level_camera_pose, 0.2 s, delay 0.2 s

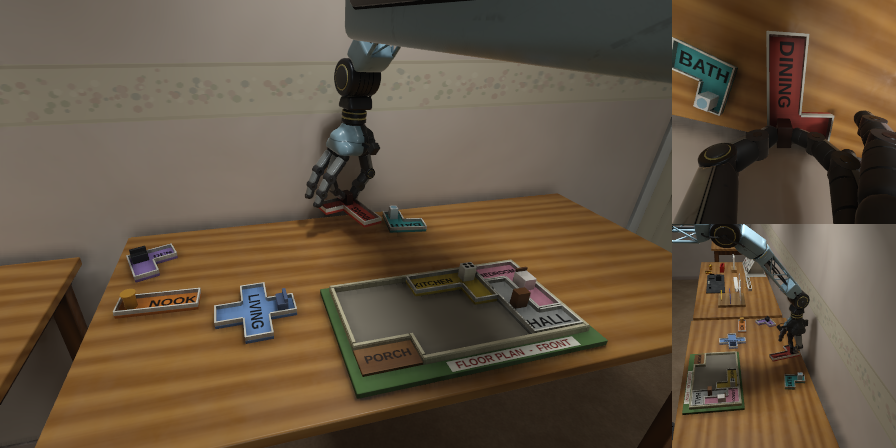R 35 387 919, -5 100 -2, -88 -5 -47, 13, tips 0 -19 175, 30 99 174, 0 17 177, -30 94 176. Camera 491, 1 47 88, 100 -1 0
R509597480495600498412495453013t500500500i500500500m500500500r500500500

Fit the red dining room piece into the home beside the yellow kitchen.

R523591459494600499402494481000t500528486i500497502m500459476
